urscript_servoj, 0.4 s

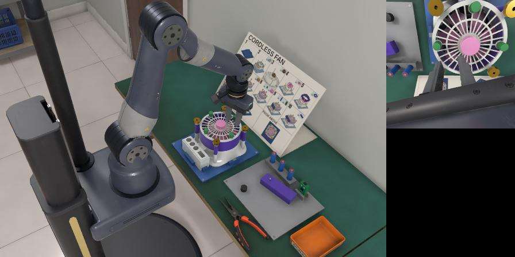R joints 2 26 101 0 53 -19, 444 -10 160, 0 0 -100, -29 96 0, 28. Torso joints 468. Base. Camera -215 -755 1128, 38 58 -72, 84 -55 1
servoj([0.0313, 0.4532, 1.7586, 0.0069, 0.9301, -0.3335])
rq_move(191)
set_torso([0.468])
set_base([0.000, 0.000, 0.0000])

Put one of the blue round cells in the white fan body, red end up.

servoj([0.2190, 0.6105, 1.5569, 0.0030, 0.9696, -0.8759])
